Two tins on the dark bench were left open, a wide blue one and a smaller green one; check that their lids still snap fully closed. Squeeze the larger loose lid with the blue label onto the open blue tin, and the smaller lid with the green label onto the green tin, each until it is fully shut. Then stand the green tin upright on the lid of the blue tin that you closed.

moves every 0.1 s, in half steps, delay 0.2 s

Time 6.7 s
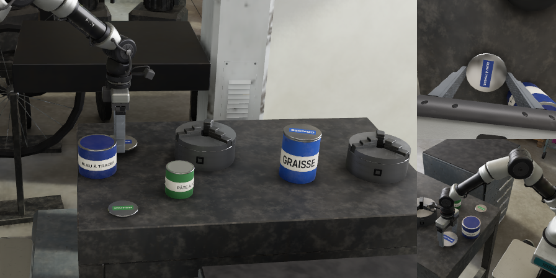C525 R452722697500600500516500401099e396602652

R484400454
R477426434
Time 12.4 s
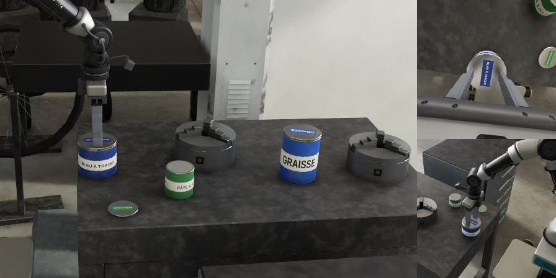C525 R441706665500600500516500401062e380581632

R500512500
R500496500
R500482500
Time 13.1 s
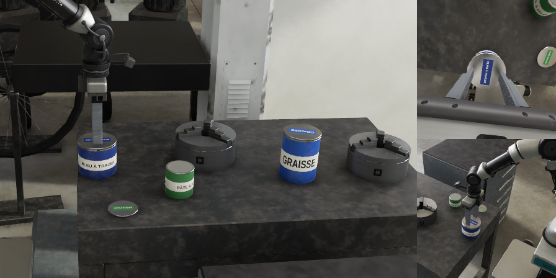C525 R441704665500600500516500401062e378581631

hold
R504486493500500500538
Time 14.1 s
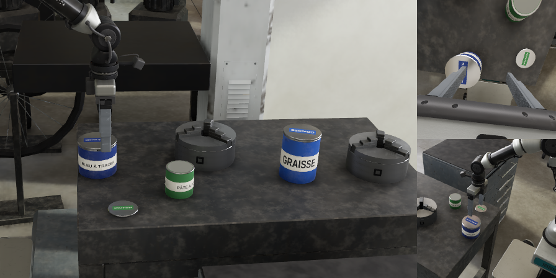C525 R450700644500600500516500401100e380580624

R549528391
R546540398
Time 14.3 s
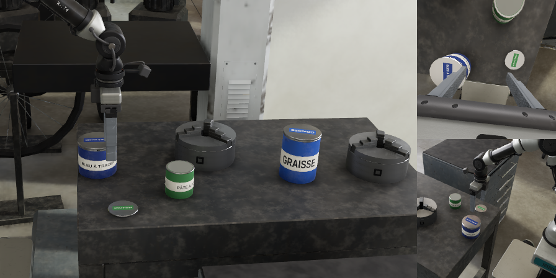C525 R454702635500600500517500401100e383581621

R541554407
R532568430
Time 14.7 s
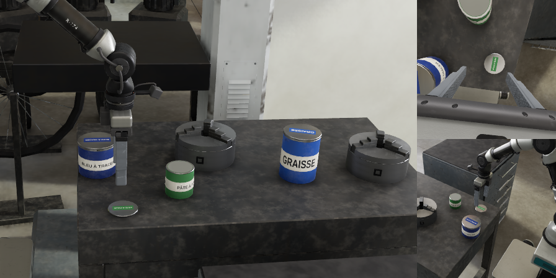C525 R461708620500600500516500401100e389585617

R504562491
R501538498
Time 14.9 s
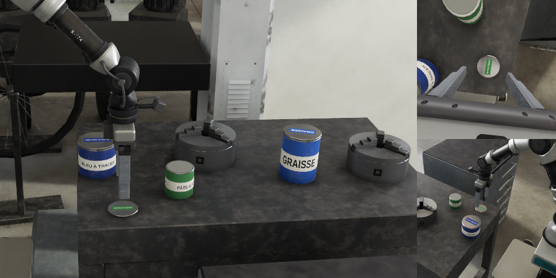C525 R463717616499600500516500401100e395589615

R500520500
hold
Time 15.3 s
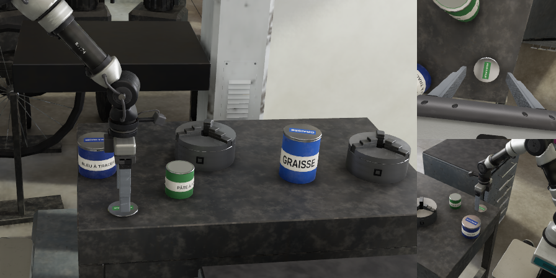C525 R463722616500600500516500401100e398591615

hold
R500506500
R500518500
R500528500
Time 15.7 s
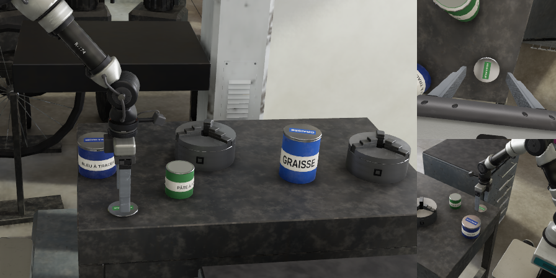C525 R463722616500600500516500401100e398591615

R500532500
R500528500
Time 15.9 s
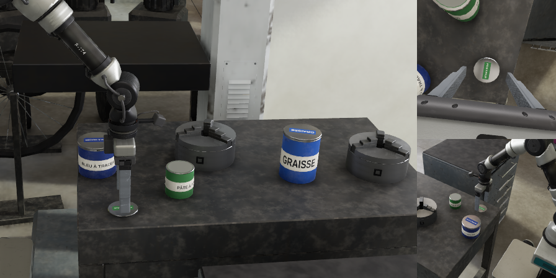C525 R463723616500600500516500401100e399592615

R500524500
R500518500
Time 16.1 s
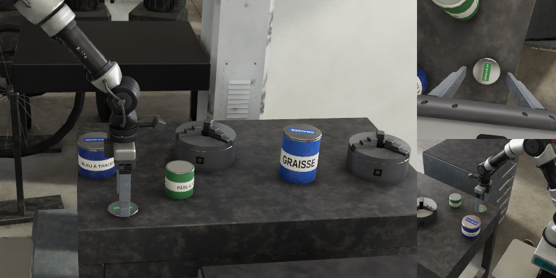C525 R463726616500600500516500401100e400593615

hold
hold
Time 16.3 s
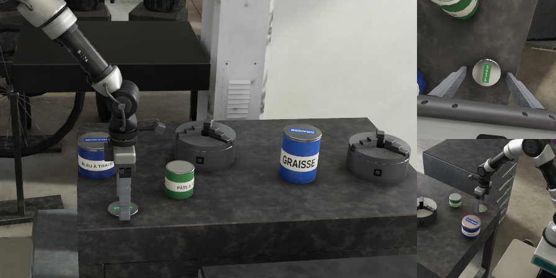C525 R463728616500600500516500401100e401594615

R500500500
hold
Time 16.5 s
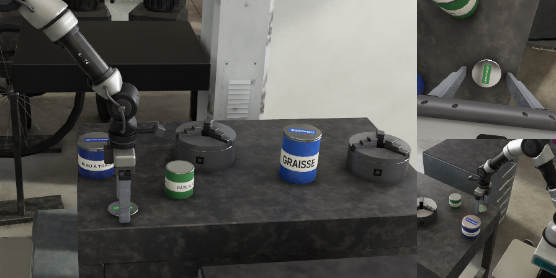C525 R463729616500600500516500401100e401595615

hold
R500500500500500500460
R500500500500500500460
R500500500500500500460
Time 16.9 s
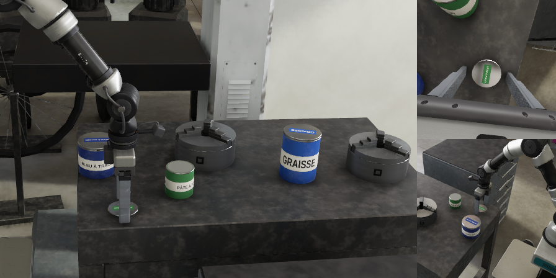C525 R463729616500600500516500401100e401594615

R500500500500500500460
R500500500500500500490
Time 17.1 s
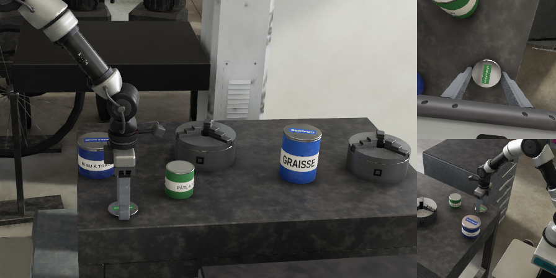C525 R463729616500600500516500401071e401594615

R500500500500500500490
R500488500500500500490
R500468500
R505442503
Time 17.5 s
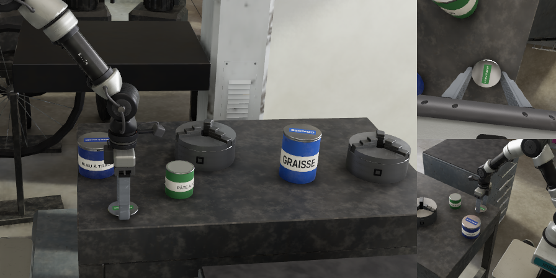C525 R463729616500600500516500401071e401594615

R510416508
R525404518
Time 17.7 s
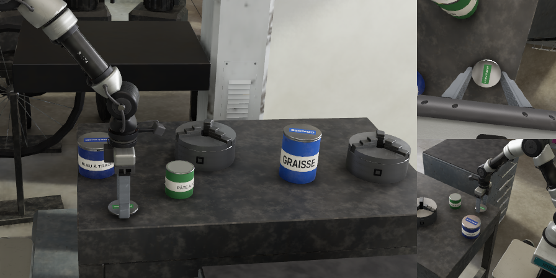C525 R463727616500600500516500401071e400594615

R546406534
R563422546
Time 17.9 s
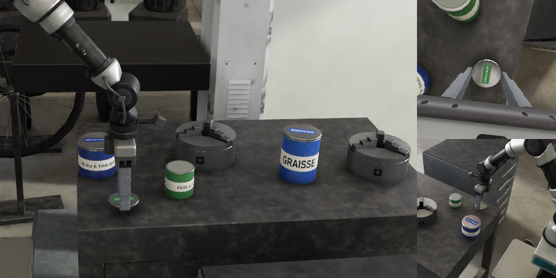C525 R464718616500600500516500401071e396590616

R571444554
R569466551
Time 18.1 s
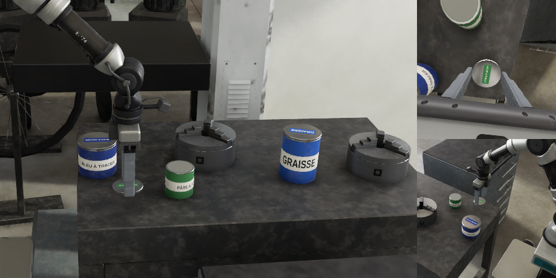C525 R468710619500600500516500401071e396590617

R561480544
R543492532
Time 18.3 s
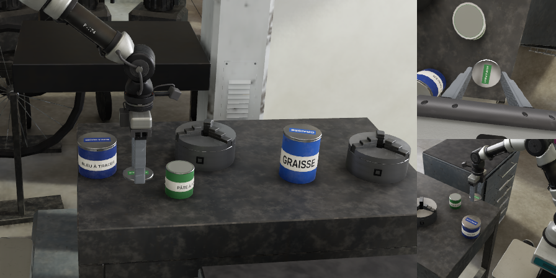C525 R474706624500600500516500401071e399592619

R525496518
hold
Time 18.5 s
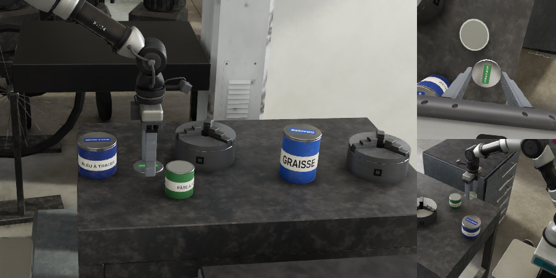C525 R479704628499600500516500401071e401595620

hold
hold
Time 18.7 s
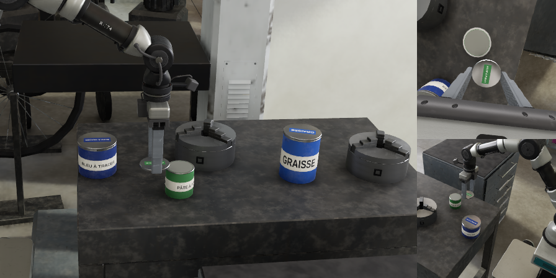C525 R481704629500600500516500401071e402595621

hold
R513500511
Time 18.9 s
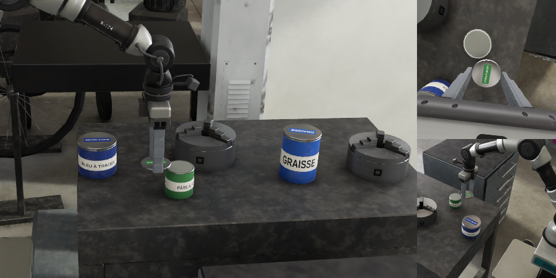C525 R481704629500600500516500401071e402596621

R531500523
R548502535
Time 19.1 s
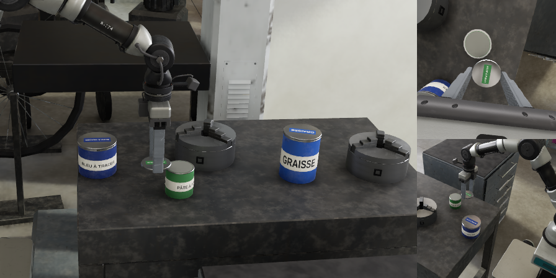C525 R481704629500600500516500401071e402596621

R558502543
R558506543
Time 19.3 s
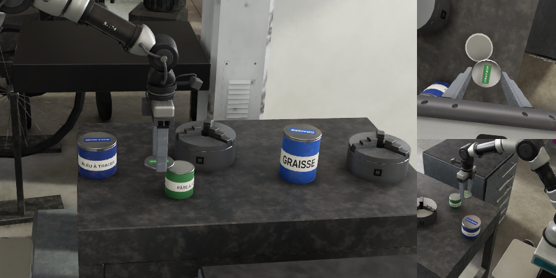C525 R485704632500600500516500401071e405599622

R553510538
R538518528
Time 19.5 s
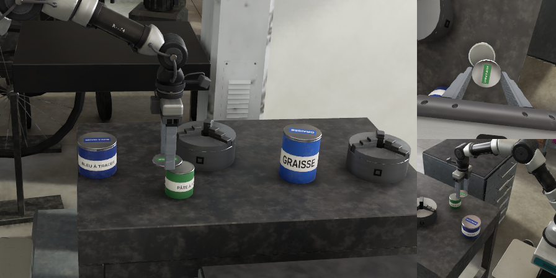C525 R489704635499600500516500401071e407601623

R525522516
R512524507
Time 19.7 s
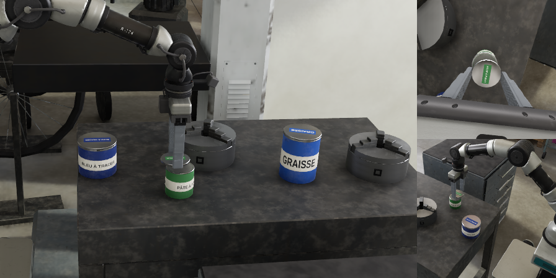C525 R494705638499600500516500401071e411606625

R505522503
R502518501
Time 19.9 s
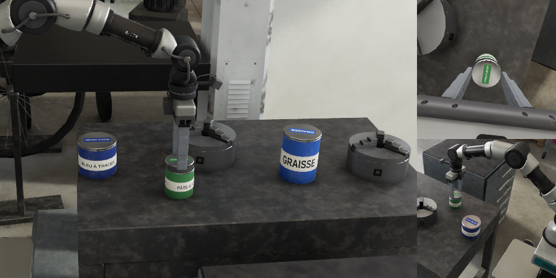C525 R496708640500600500516500401071e413610626

R500514500
R500510500
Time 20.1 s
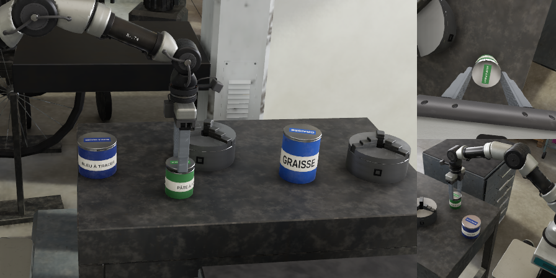C525 R496709640500600500516500401071e414611626

hold
hold
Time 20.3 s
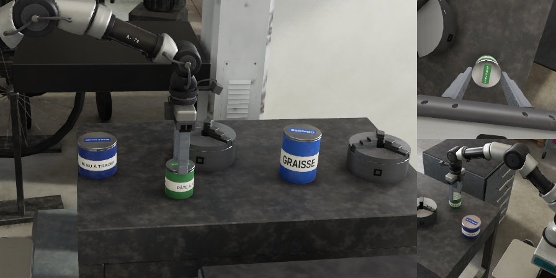C525 R496710640500600500516500401071e414611626

R500504500500500500511
hold
hold
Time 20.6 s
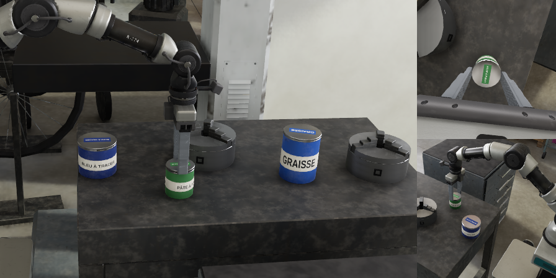C525 R496710640500600500516500401071e414611626

hold
R500492500
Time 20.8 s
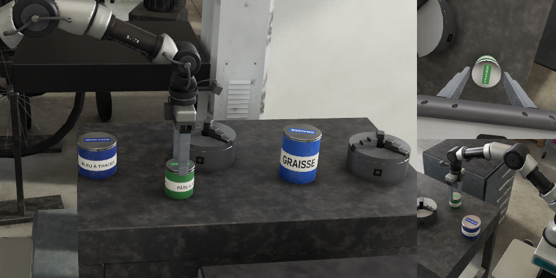C525 R496710640500600500516500401082e414611626

R500480500
R500474500
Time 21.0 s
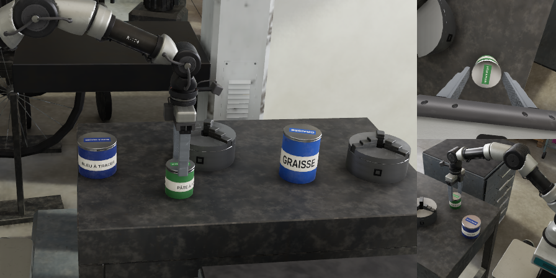C525 R496710640500600500516500401082e414611626

hold
hold
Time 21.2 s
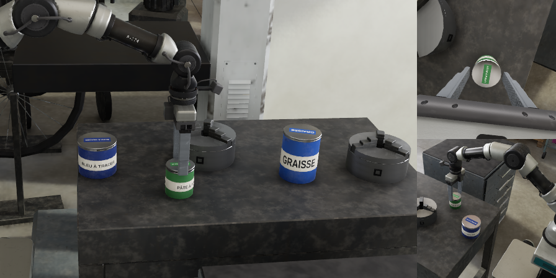C525 R496709640500600500516500401082e413610626

R500498500
hold
